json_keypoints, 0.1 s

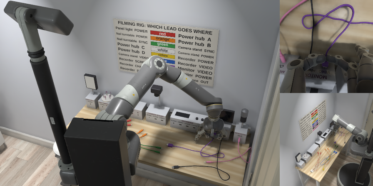R 491 -470 41, 13 -7 -99, 17 98 -5, 0, tips 0 -13 158, 30 97 175, 0 8 160, -30 97 176. Base. Camera -809 -318 1312, 79 17 -59, 16 -99 -6
{"arm": {"points": [475.2, -461.0, 160.0, 489.5, -479.7, 41.9, 492.9, -460.1, 40.9], "thumb": [0.0, -13.3, 158.0], "index": [30.3, 96.5, 175.1], "middle": [0.0, 7.9, 160.2], "ring": [-30.3, 96.8, 175.7]}, "base": [0.0, 0.0, 0.000]}

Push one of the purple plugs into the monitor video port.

{"arm": {"points": [482.9, -461.2, 161.9, 497.6, -480.1, 43.9, 500.9, -460.4, 42.9], "thumb": [0.0, -9.2, 156.0], "index": [30.3, 103.6, 171.8], "middle": [0.0, 1.9, 157.2], "ring": [-30.3, 103.4, 171.9]}, "base": [0.1, 0.0, 0.000]}
